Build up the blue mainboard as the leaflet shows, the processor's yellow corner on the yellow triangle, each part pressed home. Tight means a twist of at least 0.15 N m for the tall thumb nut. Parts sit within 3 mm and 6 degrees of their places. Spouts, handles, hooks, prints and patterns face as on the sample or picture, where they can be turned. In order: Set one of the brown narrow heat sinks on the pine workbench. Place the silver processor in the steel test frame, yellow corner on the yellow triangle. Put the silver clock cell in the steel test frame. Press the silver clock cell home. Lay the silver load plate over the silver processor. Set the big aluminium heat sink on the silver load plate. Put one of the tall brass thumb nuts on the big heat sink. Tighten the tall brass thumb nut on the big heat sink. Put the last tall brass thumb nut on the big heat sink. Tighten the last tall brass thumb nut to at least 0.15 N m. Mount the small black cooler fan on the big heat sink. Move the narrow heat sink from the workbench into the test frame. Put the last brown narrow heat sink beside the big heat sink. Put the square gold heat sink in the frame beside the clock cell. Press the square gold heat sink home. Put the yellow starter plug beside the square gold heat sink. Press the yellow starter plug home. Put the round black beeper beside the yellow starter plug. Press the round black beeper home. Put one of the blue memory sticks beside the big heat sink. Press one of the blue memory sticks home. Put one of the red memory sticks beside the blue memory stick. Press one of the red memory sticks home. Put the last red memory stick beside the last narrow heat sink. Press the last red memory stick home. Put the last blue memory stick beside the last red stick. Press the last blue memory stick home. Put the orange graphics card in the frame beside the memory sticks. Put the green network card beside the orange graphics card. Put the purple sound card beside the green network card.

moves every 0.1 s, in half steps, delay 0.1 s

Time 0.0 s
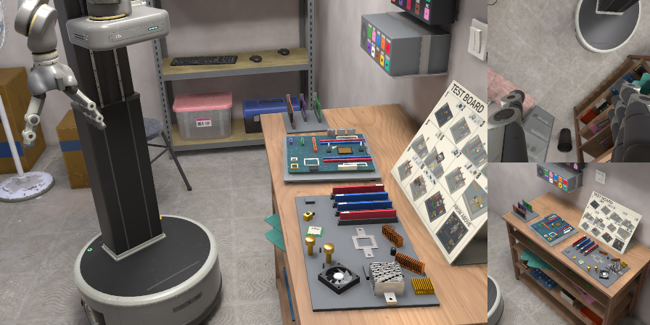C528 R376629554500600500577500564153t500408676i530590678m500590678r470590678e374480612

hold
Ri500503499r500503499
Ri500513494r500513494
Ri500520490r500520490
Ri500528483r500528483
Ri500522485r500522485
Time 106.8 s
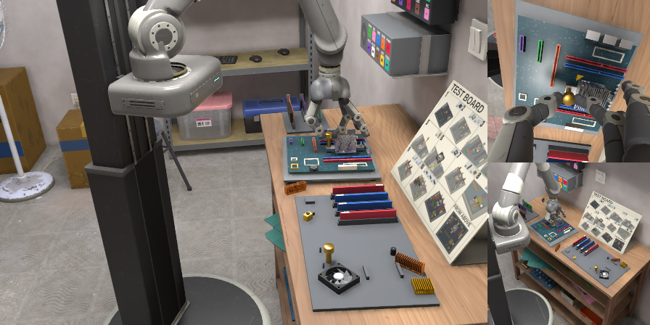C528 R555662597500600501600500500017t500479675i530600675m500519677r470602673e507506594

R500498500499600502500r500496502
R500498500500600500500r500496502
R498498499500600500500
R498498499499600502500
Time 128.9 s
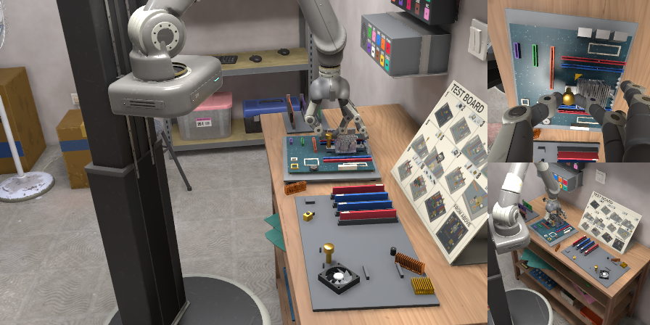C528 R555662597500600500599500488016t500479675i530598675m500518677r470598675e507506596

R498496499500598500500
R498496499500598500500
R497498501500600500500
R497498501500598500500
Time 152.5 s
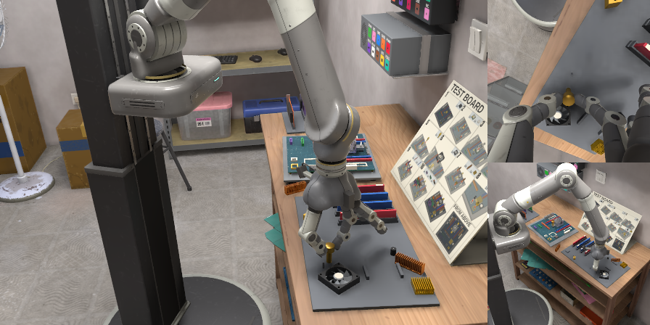C528 R535670472499600500587501549017t500479675i530618662m500519678r470618663e503518513

R504450516500496500500i500492505r500492505
R510450534500490500500i500492505r500492505
R520460556500484500500i500492505r500492505
R527472575500478500500i500492505r500492505
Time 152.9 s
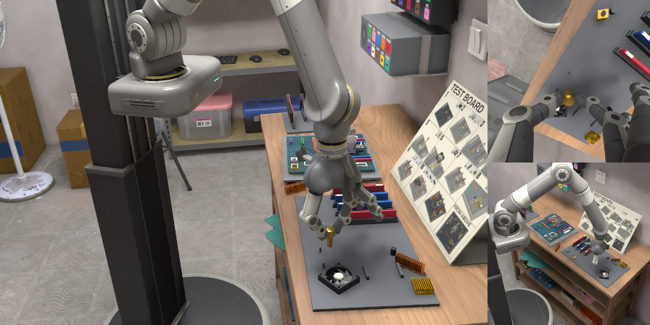C528 R536661476500600499585500552017t500479675i530608669m500519677r470608669e500510519

R533484590500474500500i500492505r500492505
R536492596500472500500i500493504r500493503
R534496599502472501500
R535496600502470501500
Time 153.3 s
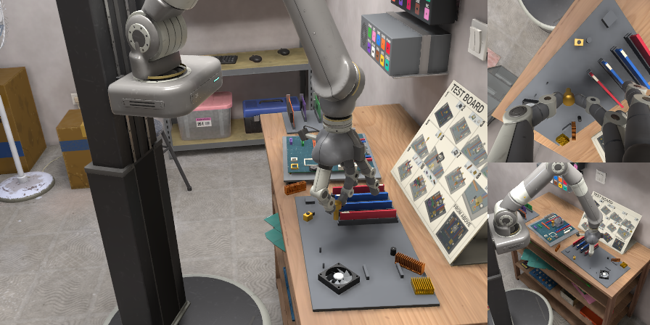C528 R543656495500600499574500567017t500479675i530599675m500519677r470599675e501505529

R536496599502470501500i500498500r500498501
R536494599501472498500e516492551
R535494598501472498500i500498500m500478491
R534494599502470501500
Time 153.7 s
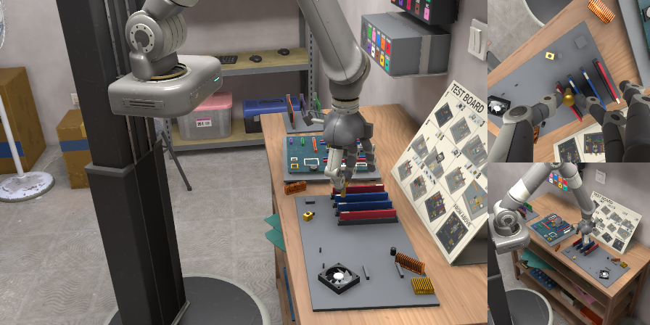C528 R551655517500600500557500582017t500479675i530596676m500519677r470596676e504502540

R534496599502470501500
R535496598501472498500
R535494600501472498500
R535494600502470501500
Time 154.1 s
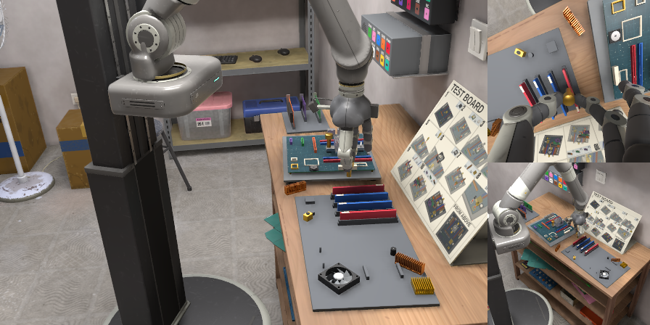C528 R559654539501600500537500593017t500479675i530595676m500519678r470595676e507502550

R536496599502470501500
R535496598501472498500
R534494599501472498500
R534494599501472498500
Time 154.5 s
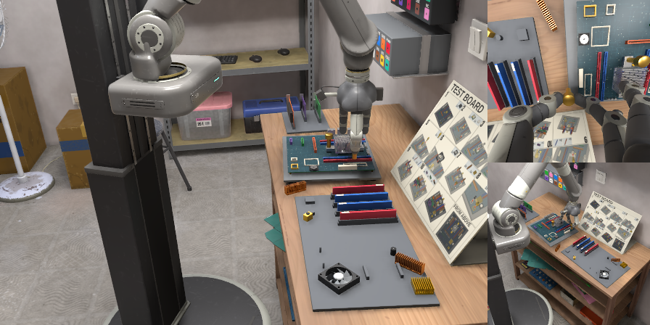C528 R567653562500600501515499599017t500479675i530595676m500519678r470595676e510503559

R536496596503472499500e517516545
R533498592502472501500e518520544
R532502587500474500500
R526508576501478498500
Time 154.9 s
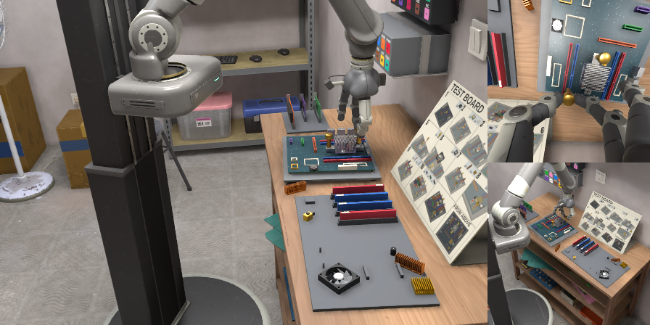C528 R575652583500600502492498600017t500479675i530595676m500519678r470595676e514507569

R517518550501486498500
R508526521501494498500
R504518505
R500506500
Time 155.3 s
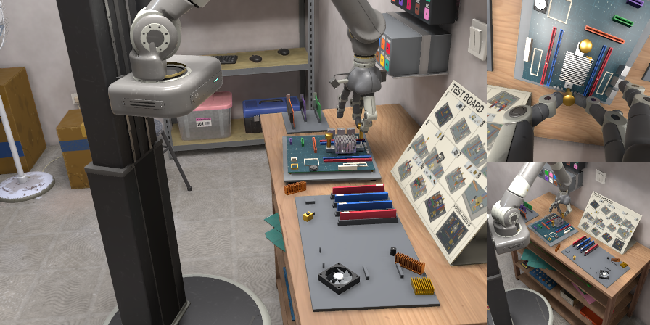C528 R579656595500600501481499598017t500479675i530595676m500519678r470595676e518512574

R498500499500500500500
hold
hold
hold
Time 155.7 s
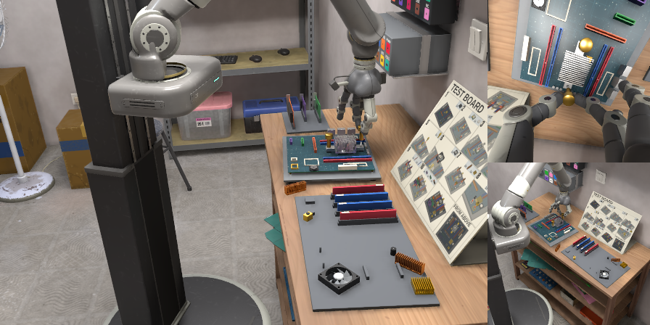C528 R579657595500600502481498598017t500479675i530595676m500519678r470595676e518512574

hold
R499506497
R499514497499498502500
R500516500
R500514500
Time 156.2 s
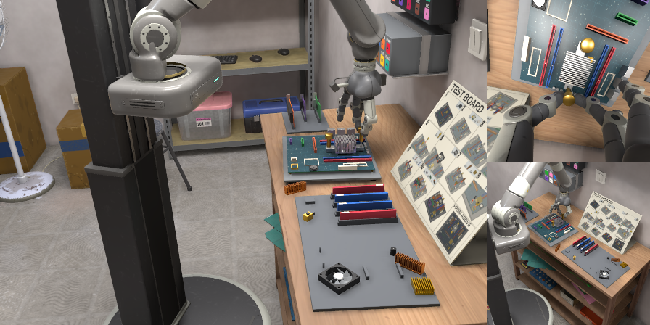C528 R579659595500600501480499598017t500479675i530595676m500519678r470595676e519513574

R500514500
R500508500
R500504500
hold
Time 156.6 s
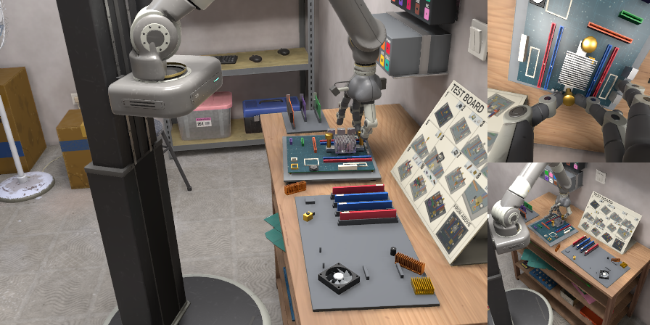C528 R579661595499600501480499598017t500479675i530595676m500519678r470595676e521515575

hold
R499500497500504500500t500520492m500470486
R499500497500508500500t500521491m500468484
R500500500500512500500t500521491m500467484
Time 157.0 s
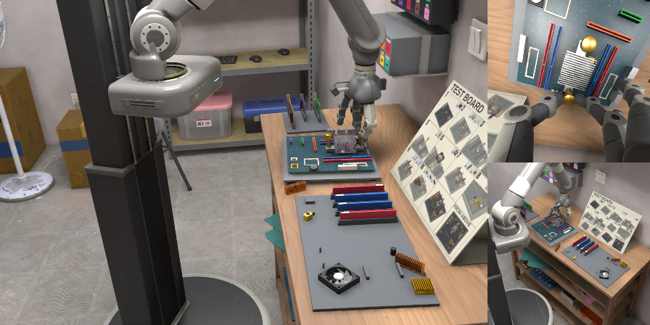C528 R579662595499600501482498598016t500480675i530595676m500519678r470595676e521515575

R500500500500522500500
R500500500499552502500
R500500500499580502500
R500500500499592502500
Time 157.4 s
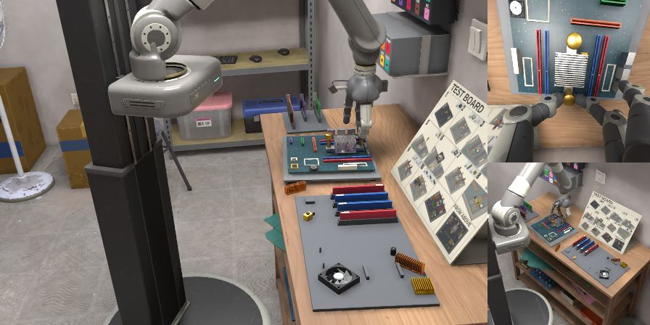C528 R579662595499600502513499599016t500480675i530595676m500519677r470595676e520515577

R498500499499594502500
R499500497499594502500
R499500497499594502500
R498500499499594502500e490504548
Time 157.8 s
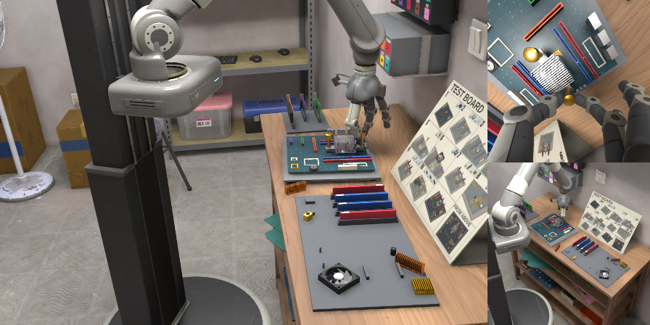C528 R579662595499600502576499565016t500480675i530595676m500519677r470595676e519515584

R498500499499592502500
R499500497497594501500
R499500497499594502500
R499500497499592502500
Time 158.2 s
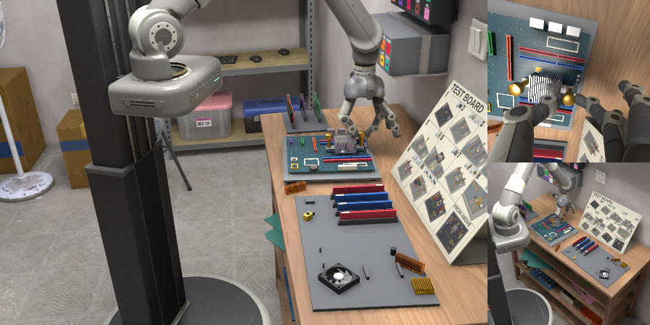C528 R579662595500600502600500498016t500480675i530595676m500519677r470595676e517516594

R499500497499588502500
R499500497499568502500
R499500497499544502500
R499500497499520502500
